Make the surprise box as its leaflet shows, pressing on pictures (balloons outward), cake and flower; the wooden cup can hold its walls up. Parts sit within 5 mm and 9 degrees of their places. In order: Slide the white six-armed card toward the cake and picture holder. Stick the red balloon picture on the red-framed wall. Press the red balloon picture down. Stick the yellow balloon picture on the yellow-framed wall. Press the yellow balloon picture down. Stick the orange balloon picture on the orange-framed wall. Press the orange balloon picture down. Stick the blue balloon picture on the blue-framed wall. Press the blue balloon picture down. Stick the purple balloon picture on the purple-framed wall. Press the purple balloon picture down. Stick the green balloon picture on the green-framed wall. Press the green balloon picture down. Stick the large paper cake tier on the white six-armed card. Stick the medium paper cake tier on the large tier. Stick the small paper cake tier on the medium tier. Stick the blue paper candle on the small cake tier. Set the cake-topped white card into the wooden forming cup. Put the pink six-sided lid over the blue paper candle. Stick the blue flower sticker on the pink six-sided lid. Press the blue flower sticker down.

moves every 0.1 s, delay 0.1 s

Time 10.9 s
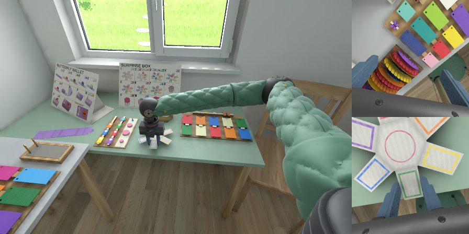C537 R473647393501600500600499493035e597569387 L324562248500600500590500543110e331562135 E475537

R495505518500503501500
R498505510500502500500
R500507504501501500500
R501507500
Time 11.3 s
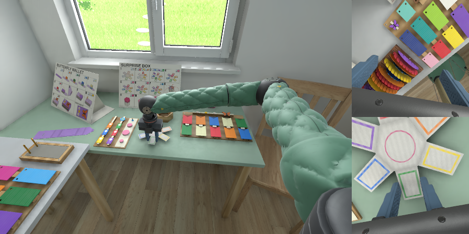C537 R471651402500600499599500487035e594571387 L324562248500600500590500543110e332562135 E475537

R501504499
R501501499
hold
hold
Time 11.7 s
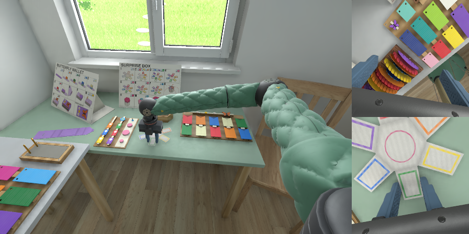C537 R471653402500600500599500487035e594572387 L324562248500600500590500543110e332562135 E475537

R501499500500500500510
R501498500
R501491499
R500482499500500501490
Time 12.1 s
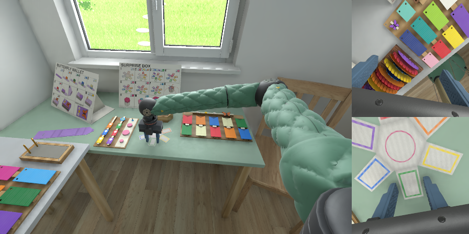C537 R471653402500600500599500487045e593572387 L324562248500600500590500543110e332562135 E475537

R494474501
R486471503
R471479506
R457488509500499500500e451495512
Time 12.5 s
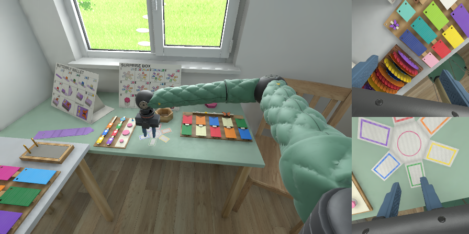C537 R466643403499600500599501487035e592569388 L324562248500600500590500543110e331562135 E475537

R449495512e444500511
R446497512500499500500e442505508
R445498511e439504506
R445497512
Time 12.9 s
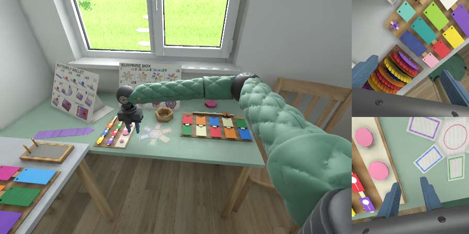C537 R443641408500600499599500489035e571568392 L324563248500600500590500543110e332562135 E475537

R448497511501499500500
R454497510
R467498507
R482498504
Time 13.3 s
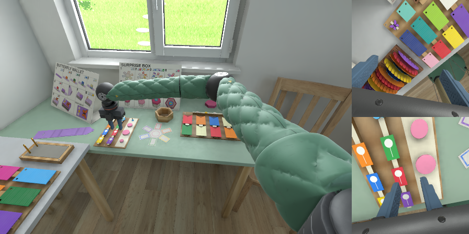C537 R420640413501600500599499490035e544568392 L324562248500600500590500543110e332562135 E475537

R492498502
hold
R501499500
hold
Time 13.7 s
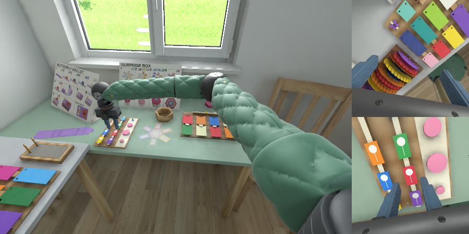C537 R418640414500600500599500490035e542568392 L324562248500600500590500543110e332562135 E475537

hold
hold
R501504500
R501509500500499501500
R501513500
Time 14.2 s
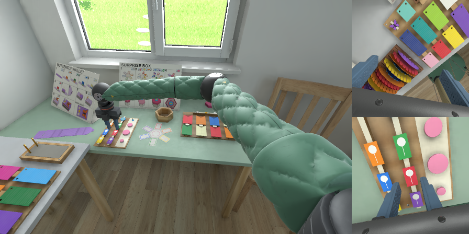C537 R418642414500600500599500490035e542569392 L324562248500600500590500543110e332562135 E475537

R502514500
R502513499
R501509500
R501505500
